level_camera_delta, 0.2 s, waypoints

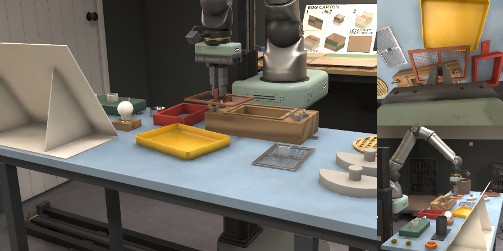R 66 259 1206, 0 100 0, -78 0 63, 11. Base. Camera 385, -1 28 96, 100 4 0

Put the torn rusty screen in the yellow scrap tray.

R416526463500500500489 B500500500
